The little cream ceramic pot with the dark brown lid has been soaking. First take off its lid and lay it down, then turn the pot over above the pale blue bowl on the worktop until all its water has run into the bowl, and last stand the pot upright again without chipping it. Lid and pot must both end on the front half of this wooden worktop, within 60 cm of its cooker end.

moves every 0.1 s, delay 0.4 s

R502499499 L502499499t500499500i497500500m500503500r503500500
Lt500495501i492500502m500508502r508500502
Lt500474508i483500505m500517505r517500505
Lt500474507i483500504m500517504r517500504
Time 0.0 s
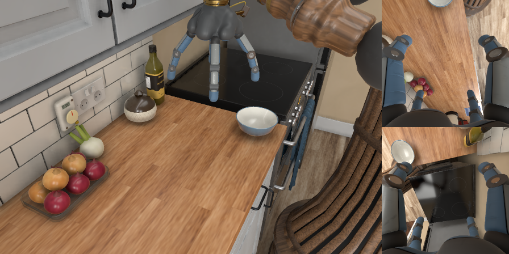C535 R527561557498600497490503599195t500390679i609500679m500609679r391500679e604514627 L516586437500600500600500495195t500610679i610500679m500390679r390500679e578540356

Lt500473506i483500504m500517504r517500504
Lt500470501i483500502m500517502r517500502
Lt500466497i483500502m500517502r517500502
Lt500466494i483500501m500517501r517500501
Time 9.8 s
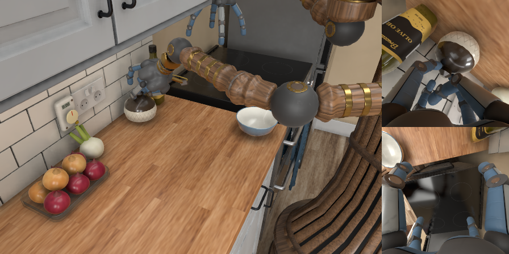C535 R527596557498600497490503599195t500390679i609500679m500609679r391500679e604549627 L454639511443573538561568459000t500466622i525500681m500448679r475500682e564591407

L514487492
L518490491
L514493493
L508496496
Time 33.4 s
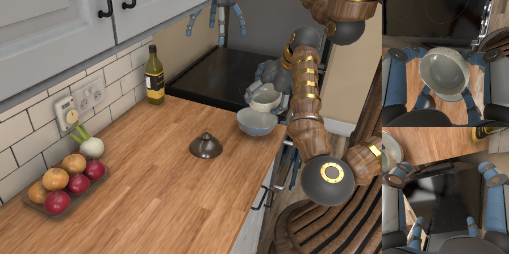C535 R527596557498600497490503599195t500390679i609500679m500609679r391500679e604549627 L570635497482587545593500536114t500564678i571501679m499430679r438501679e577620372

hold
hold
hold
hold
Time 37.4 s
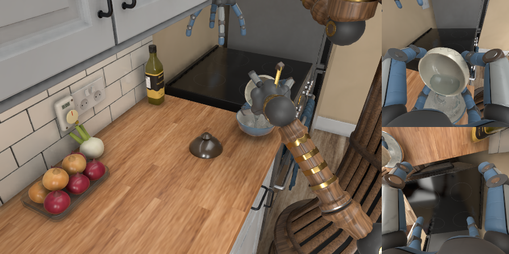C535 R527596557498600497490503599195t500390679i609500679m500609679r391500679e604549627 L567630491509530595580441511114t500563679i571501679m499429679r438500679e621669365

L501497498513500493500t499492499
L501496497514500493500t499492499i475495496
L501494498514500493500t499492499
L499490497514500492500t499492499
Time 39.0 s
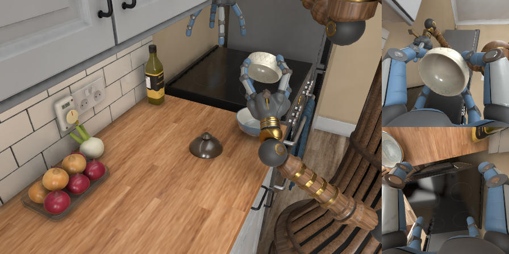C535 R527596557498600497490503599195t500390679i609500679m500609679r391500679e604549627 L563603483501443582547428449114t500563679i572501679m500429679r438500679e650691396

Lt499492498
Lt499492498
L501499499t499492498
Lt499492499
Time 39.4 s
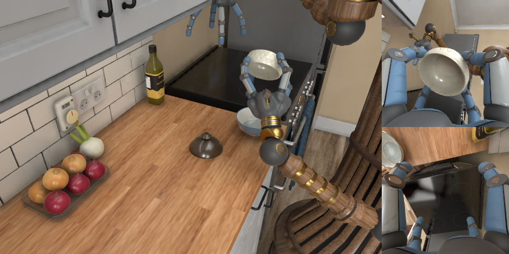C535 R527596557498600497490503599195t500390679i609500679m500609679r391500679e604549627 L563601483500440580546429447114t500563679i572501679m500429679r438500679e650691397

Lt499492499
Lt499492499
Lt499492499
Lt499492499
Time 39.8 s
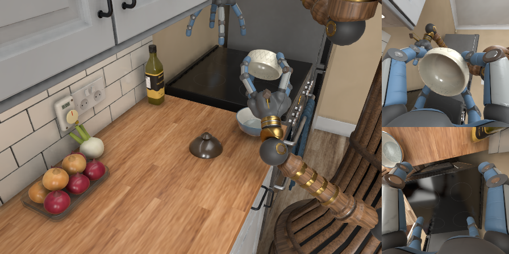C535 R527596557498600497490503599195t500390679i609500679m500609679r391500679e604549627 L562601483500440580546429447114t500563678i572501679m500429679r438500679e650691397

Lt499492499
Lt499492499
Lt499492499
Lt499492499
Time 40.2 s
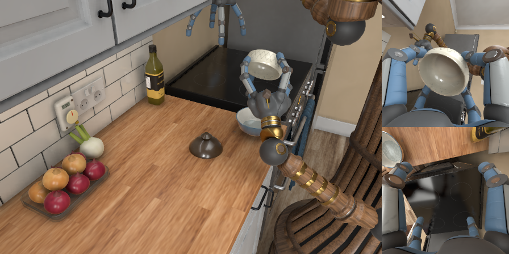C535 R527596557498600497490503599195t500390679i609500679m500609679r391500679e604549627 L562601483500440580546429447114t500563679i572501679m500429679r438500679e650691397

Lt499492499
Lt499492499
Lt499492498
Lt499492498
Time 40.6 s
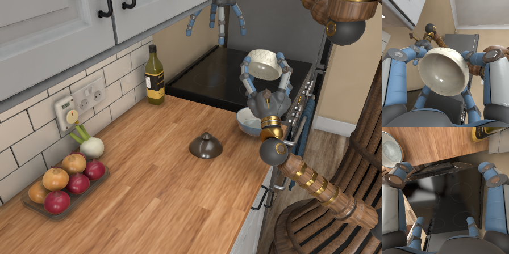C535 R527596557498600497490503599195t500390679i609500679m500609679r391500679e604549627 L562601483500440580546429447114t500563679i572501679m500429679r438500679e650691397

Lt499492499
Lt499492499
Lt499492499
Lt499492499
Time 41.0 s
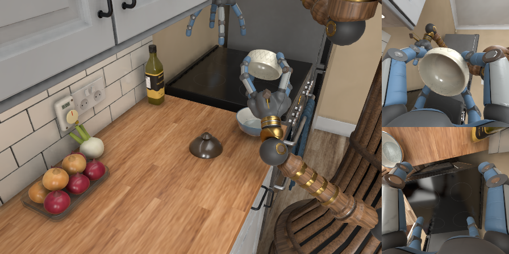C535 R527596557498600497490503599195t500390679i609500679m500609679r391500679e604549627 L562601483500440580546429447114t500563679i572501679m500429679r438500679e650691397

Lt499492499r523498495
Lt499492499
Lt499492499
Lt499492499m503524496
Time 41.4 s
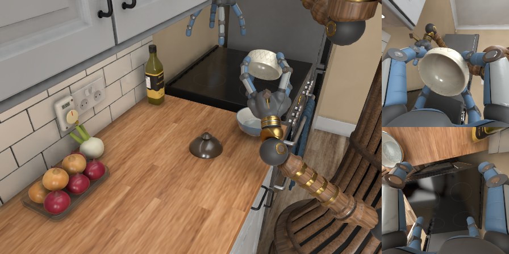C535 R527596557498600497490503599195t500390679i609500679m500609679r391500679e604549627 L562601483500440580546429447114t500563679i572501679m500429679r438500679e650691397

L502500500t499492499
L502502500499500501500t499492499
L503509501495500503500t499492498
L504519503491500505500t499492498
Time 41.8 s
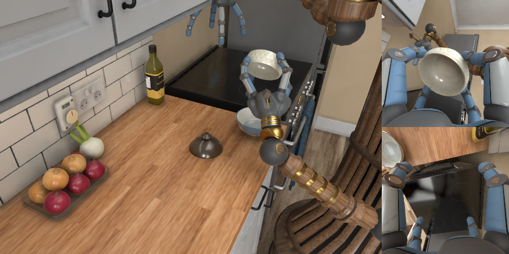C535 R527596557498600497490503599195t500390679i609500679m500609679r391500679e604549627 L562601483500440580546429447114t500563679i572501679m500429679r438500679e650691397

L504526505487500507500t499492498
L505530506485501508500t499492499
L505530506483501509500t499492499
L506527507483500509500t499492499
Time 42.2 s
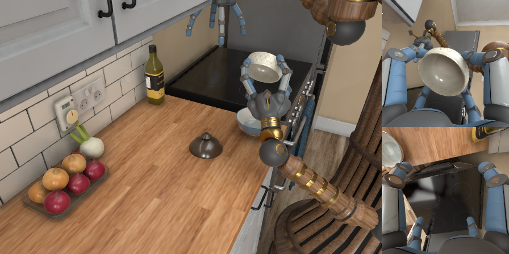C535 R527596557498600497490503599195t500390679i609500679m500609679r391500679e604549627 L563605483502445583548427451114t500563679i572501679m499429679r438500679e650691397

L505523506483500509500t499492499e486492479
L505518505483500509500t499492499e482489475
L504512504483500509500t499492499
L504507503483500509500t499492499
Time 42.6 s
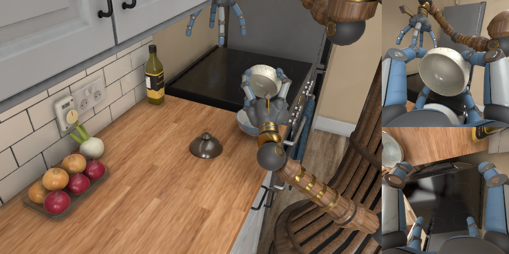C535 R527596557498600497490503599195t500390679i609500679m500609679r391500679e604549627 L565619487507466594557424468114t500563679i572501679m499429679r438500679e649690393

L503503501483501509500t499492499
L503501501484501509500t499492499
L502500501484500509500t499492499i476495496
L501499499484499509500t499492499
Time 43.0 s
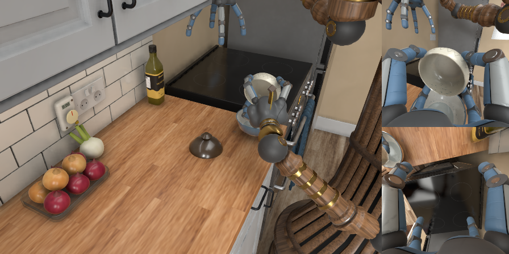C535 R527596557498600497490503599195t500390679i609500679m500609679r391500679e604549627 L566628490510493599567427488114t500563679i571501679m499429679r438500679e642686384

L496497492484500509500t499492498
L487496480485500508500t499492498
L479495469486500508500t499492499
L473494461486500508500t499492499
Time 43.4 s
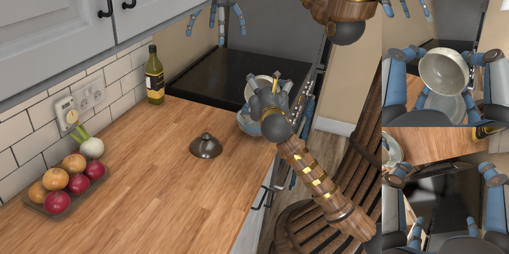C535 R527596557498600497490503599195t500390679i609500679m500609679r391500679e604549627 L566630490510520598577436505114t500563679i572501679m499429679r438500679e630677371

L470494457486500508500t499492499
L470494456486500508500t499492499
L470496456486500508500t499492499
L469500456486500508500t499492499
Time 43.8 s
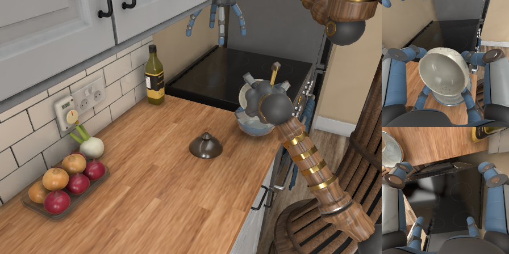C535 R527596557498600497490503599195t500390679i609500679m500609679r391500679e604549627 L559630480506543590584450519114t500563679i572501679m499429679r438500679e617663359

L469504456486499508500t499492499
L470507457486499508500t499492499
L472511459486499507500t499492499e495479489
L472514460486499507500t499492498
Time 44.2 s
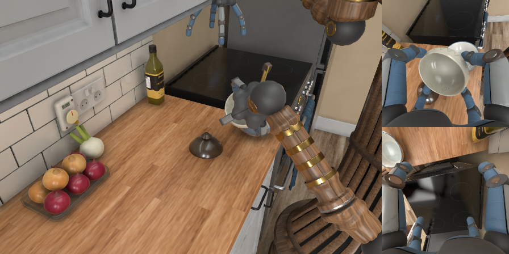C535 R527596557498600497490503599195t500390679i609500679m500609679r391500679e604549627 L545629460500562579589465528114t500563679i572501679m499430679r438500679e609646347

L471515460486500508500t499492498
L471513459486500508500t499492498
L471512459486499508500t499492499
L470512460486499508500t499492499
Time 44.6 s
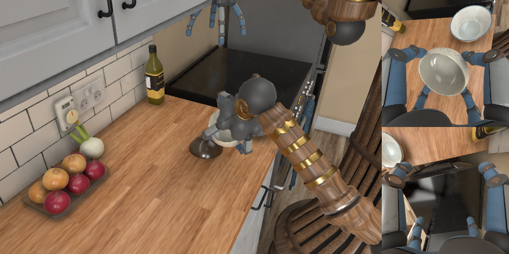C535 R527596557498600497490503599195t500390679i609500679m500609679r391500679e604549627 L531634441491576564592482534114t500563679i572501679m499430679r438500679e606634340

L472512462485500508500t499492499
L475511466485500508500t499492499e495486497
L480511473485499508500t499492499
L487511483486499508500t499492499
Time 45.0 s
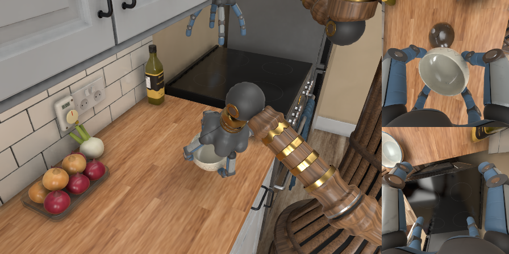C535 R527596557498600497490503599195t500390679i609500679m500609679r391500679e604549627 L517641423482587547593500536114t500563679i572501679m499430679r438501679e606626335

L493514490488499507500t499492499
L498518496493500504500t499492499
L501518499497500502500t499492498
L501514499t499492498
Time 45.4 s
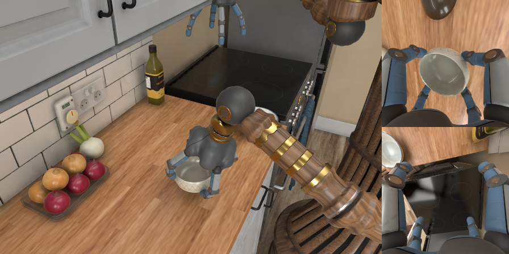C535 R527596557498600497490503599195t500390679i609500679m500609679r391500679e604549627 L505647408472592526592518534114t500563679i572501679m499430679r438501679e604620333

L501509500t499492498
L502506500t499492499
L502503500t499492499
Lt499492499
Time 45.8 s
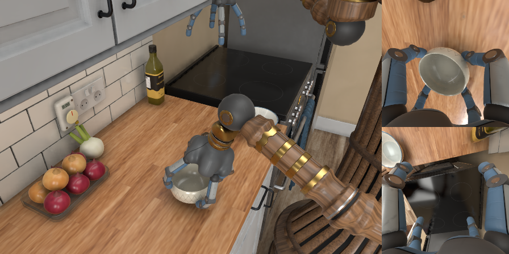C535 R527596557498600497490503599195t500390679i609500679m500609679r391500679e604549627 L504655406467593518591526532114t500563679i572501679m499430679r438501679e605620332

Lt499492499
Lt499492499
Lt499492499
Lt499492499m503524496
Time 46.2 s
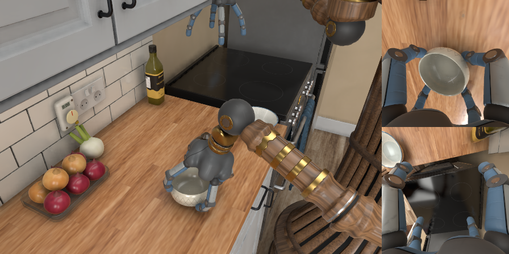C535 R527596557498600497490503599195t500390679i609500679m500609679r391500679e604549627 L504657406467593517591526532114t500563679i572501679m500430679r438501679e606622332

Lt499492499
L501498499t499492499
Lt499492499
Lt499492499
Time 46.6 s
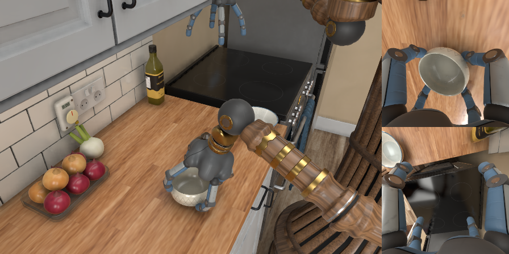C535 R527596557498600497490503599195t500390679i609500679m500609679r391500679e604549627 L504657406467593517591526532114t500563679i572501679m500430679r438501679e606622333

Lt499492499
L502500500t499495499i484496498m502516498r515498497
Lt500499500i496499500m500504500r504500500
Lt500501500i501500500m500499500r499500500
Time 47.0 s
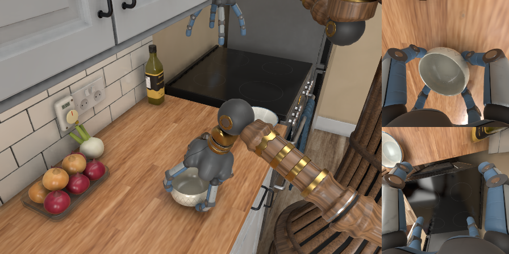C535 R527596557498600497490503599195t500390679i609500679m500609679r391500679e604549627 L504657406467593517591526532114t500564679i572501679m500430679r438501679e606621333

L501499499t500502500i501500500m500499500r499500500
Lt500502500i501500500m500499500r498500500
Lt500503500i502500500m500498500r498500500
Lt500508500i506499500m500493500r491500500
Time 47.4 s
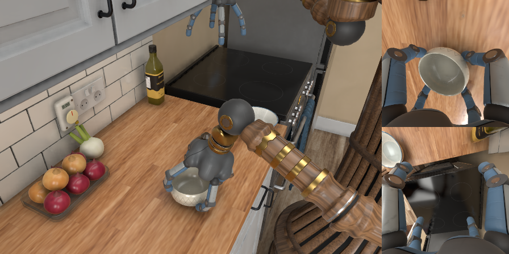C535 R527596557498600497490503599195t500390679i609500679m500609679r391500679e604549627 L504657406467593517591526532116t500564679i573501679m500429679r437501679e606622333

Lt500513500i512499500m500489500r485500500
Lt500514500i512499500m500488500r484500500
Li507499500m500494500
Lt500505500i501500500m500499500r491500500
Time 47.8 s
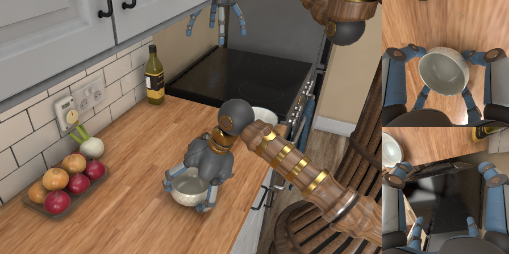C535 R527596557498600497490503599195t500390679i609500679m500609679r391500679e604549627 L504657406467593518591526532121t500567679i575501679m500427679r435501679e606621332

Li497500500m500502500r492500500
Lt500502500i496500500r492500499
hold
L501497499r493500499
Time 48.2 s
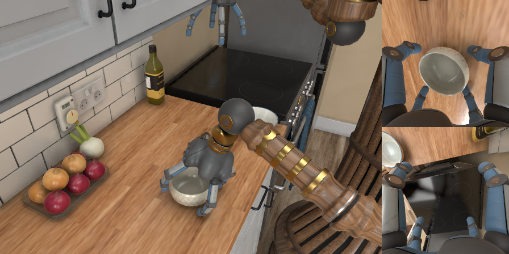C535 R528596557498600497490503599195t500390679i609500679m500609679r391500679e604549627 L504657406467593517591526532147t500582679i587500679m500415679r421500679e606621332

L502486499
L503474499500500501500t500499500r500501500
L505463500498499502500t500499500r504500501
L509458501497498505500e495481497
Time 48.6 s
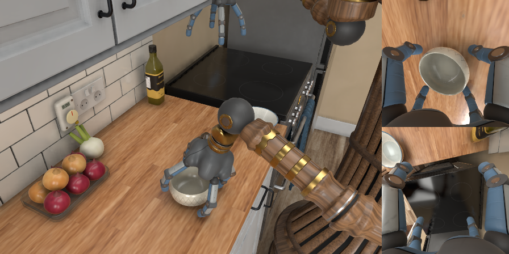C535 R527596557498600497490503599195t500390679i609500679m500609679r391500679e604549627 L504657406467593517591526532147t500583679i584500679m500417679r416500679e606621333

L515457501494497509500e500481493
L519460500492495511500e502480491
L520464500492495512500e502482493
L517471501493496510500e500486496
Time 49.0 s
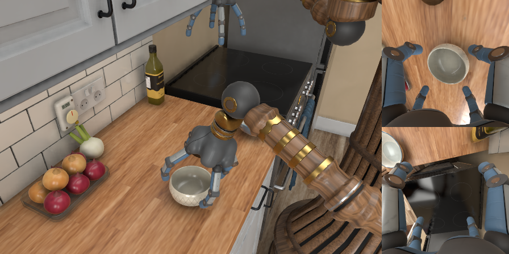C535 R527596557498600497490503599195t500390679i609500679m500609679r391500679e604549627 L505644406465592515590529532146t500583679i583500679m500417679r415500679e604615331

L511482500496497506500e499490498
L506492500498498503500
hold
hold
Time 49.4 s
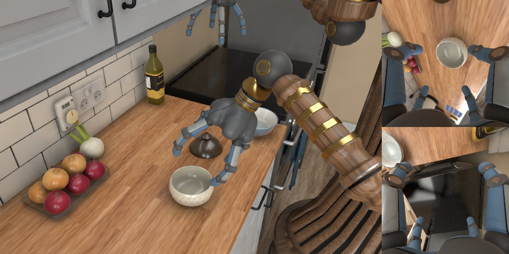C535 R528596557498600497490503599195t500390679i609500679m500609679r391500679e604549627 L512627406449586502581547534146t500583679i583500679m500417679r417500679e605607328

hold
hold
hold
L501499499
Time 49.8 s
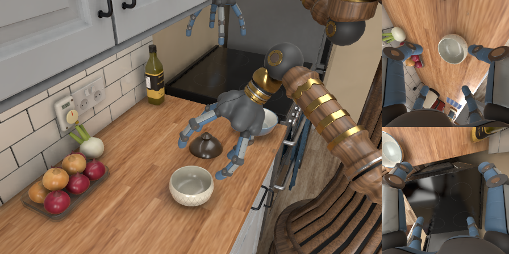C535 R527596557498600497490503599195t500390679i609500679m500609679r391500679e604549627 L514624406445584498578552535146t500583679i583500679m500417679r417500679e605604327

hold
hold
hold
hold
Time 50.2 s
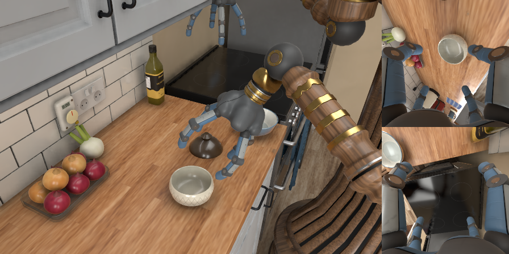C535 R527596557498600497490503599195t500390679i609500679m500609679r391500679e604549627 L514624407446584498578552534146t500583679i583500679m500417679r417500679e605604327

hold
hold
hold
hold
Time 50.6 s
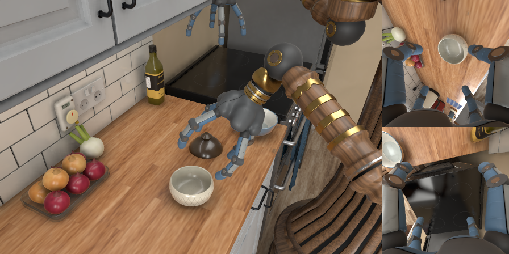C535 R527596557498600497490503599195t500390679i609500679m500609679r391500679e604549627 L514624406446584498578552534146t500583679i583500679m500417679r417500679e605604327

hold
hold
hold
hold
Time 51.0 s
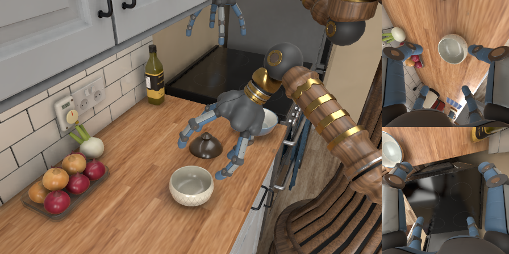C535 R527596557498600497490503599195t500390679i609500679m500609679r391500679e604549627 L514624406446584498578552534146t500583679i583500679m500417679r417500679e605604327

done
